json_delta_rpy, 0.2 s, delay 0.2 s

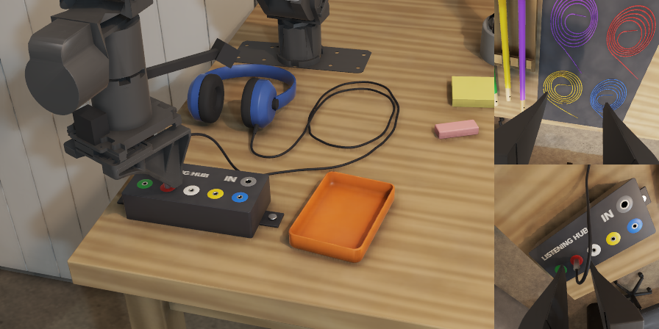R 448 -343 57, 3 -2 -100, 40 92 -1, 33. L 397 294 114, -2 -1 -100, 2 100 -1, 75. Camera 1100 9 567, -76 -30 -57, -32 95 -8

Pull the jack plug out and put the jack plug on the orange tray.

{"right": {"position": {"x": -1.1, "y": 0.7, "z": -4.3}, "rotation": {"roll": 0.2, "pitch": 0.2, "yaw": 0.0}, "grip": 0.29}}
